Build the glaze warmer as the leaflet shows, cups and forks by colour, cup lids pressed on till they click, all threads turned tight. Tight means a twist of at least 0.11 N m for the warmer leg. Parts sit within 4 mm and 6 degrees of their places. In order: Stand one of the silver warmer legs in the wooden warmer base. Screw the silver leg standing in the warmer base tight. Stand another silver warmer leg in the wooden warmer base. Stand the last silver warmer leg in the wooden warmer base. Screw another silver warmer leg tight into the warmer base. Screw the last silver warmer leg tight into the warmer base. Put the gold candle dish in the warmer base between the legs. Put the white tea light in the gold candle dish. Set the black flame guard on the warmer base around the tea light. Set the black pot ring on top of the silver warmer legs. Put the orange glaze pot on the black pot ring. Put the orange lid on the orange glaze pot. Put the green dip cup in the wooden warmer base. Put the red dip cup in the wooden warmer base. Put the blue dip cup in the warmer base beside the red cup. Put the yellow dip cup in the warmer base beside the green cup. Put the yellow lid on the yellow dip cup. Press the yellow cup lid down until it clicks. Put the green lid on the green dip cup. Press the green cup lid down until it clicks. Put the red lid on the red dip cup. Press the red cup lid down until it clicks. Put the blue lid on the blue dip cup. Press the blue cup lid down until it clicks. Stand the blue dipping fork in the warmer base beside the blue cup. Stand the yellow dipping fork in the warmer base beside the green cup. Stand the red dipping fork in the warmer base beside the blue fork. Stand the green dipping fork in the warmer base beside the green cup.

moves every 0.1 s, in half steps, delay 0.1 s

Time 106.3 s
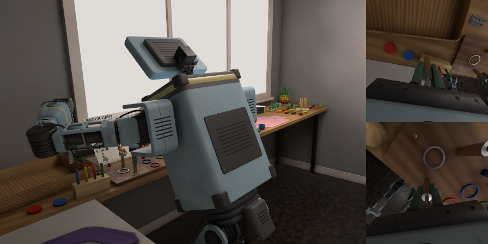C513 R432628583500600500478500598019e499564621 L367599542500600500574500568019e382560469

R500500500500568500500
R500500500499598499500
R500500500499606499500
R499500499499608499500
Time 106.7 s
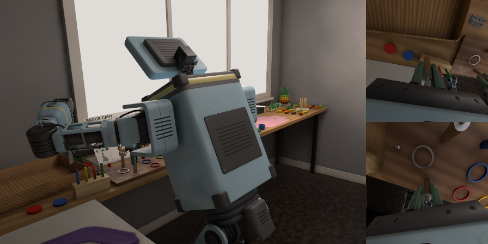C513 R432628583500600501531500595019e499565621 L367599542500600500574500568019e382560469

R499500499499610499500
R499500499499610499500
R499500499497610500500
R499500499497608500500e501502501
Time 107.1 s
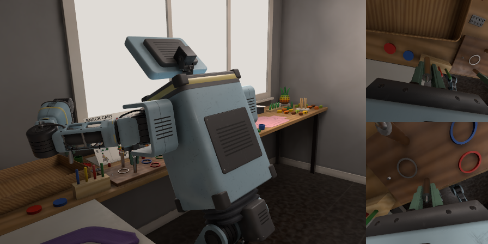C513 R432628582500600501591500541019e499567621 L367599542500600500574500568019e382560469

R497500500499608499500
R497500500499608499500
R499500501497608500500
R499500501499608499500
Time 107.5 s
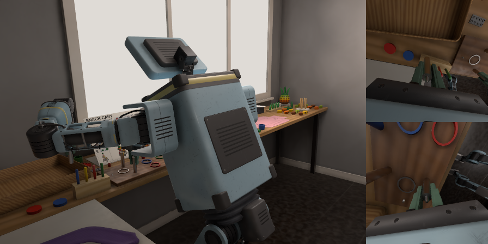C513 R432628582500600500592500461019e499568621 L367599542499600500574500568019e382560469

R499498501499608499500
R499498501499610499500
R499498501499610499500
R500498503499608499500
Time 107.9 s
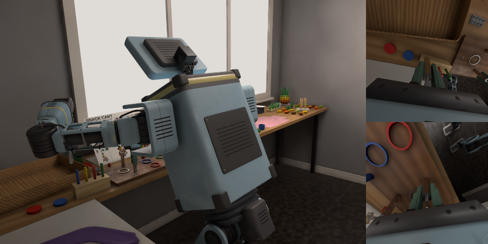C513 R432628583500600500535501406019e499570621 L367599542500600500574500568019e382560469

R500498503499610499500
R500498503499610499500
R500498503499608499500
R500498503497608497500
